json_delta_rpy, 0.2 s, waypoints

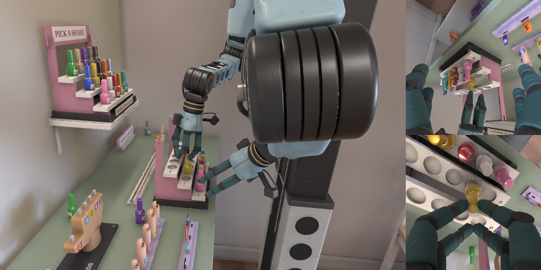R 223 -65 142, 15 9 -98, -51 86 -1, 9, tips 19 -13 130, 19 12 130, -19 7 129, -19 -7 129. L 92 77 153, 42 -49 -77, 76 65 0, 112, tips 19 66 131, 19 -66 131, -19 -66 131, -19 66 131. Base. Camera 127 686 511, 5 -93 -37, -100 -8 6

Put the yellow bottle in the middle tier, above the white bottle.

{"right": {"position": {"x": 0.2, "y": 0.0, "z": -0.8}, "grip": 0.05, "thumb": {"thumb_x": 0.0, "thumb_y": -0.5, "thumb_z": -0.3}, "index": {"index_x": 0.0, "index_y": 0.7, "index_z": -0.1}, "middle": {"middle_x": 0.0, "middle_y": 0.3, "middle_z": -0.4}, "ring": {"ring_x": 0.0, "ring_y": -0.1, "ring_z": -0.4}}, "left": {"position": {"x": 0.3, "y": 0.0, "z": 0.0}, "thumb": {"thumb_x": 0.0, "thumb_y": -0.1, "thumb_z": 0.0}, "index": {"index_x": 0.0, "index_y": 0.6, "index_z": 0.2}, "middle": {"middle_x": 0.0, "middle_y": 0.5, "middle_z": -0.1}, "ring": {"ring_x": 0.0, "ring_y": -0.5, "ring_z": 0.2}}, "base": {"forward": -0.1, "left": -0.1, "turn_left": 0.0}}
